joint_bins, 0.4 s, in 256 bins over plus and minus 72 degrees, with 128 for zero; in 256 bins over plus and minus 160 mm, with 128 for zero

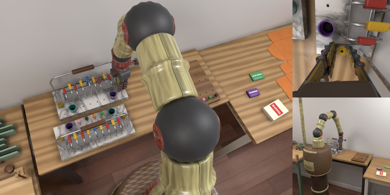R joints 0 37 39 78 4 24 -107, 634 10 32, 5 2 -100, 97 24 5, 30. Torso joints 412. Base. Camera 85 142 1005, 40 -22 -89, -30 -95 10

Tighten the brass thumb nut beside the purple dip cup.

128 127 129 128 128 128 84 35 128 128 128 128
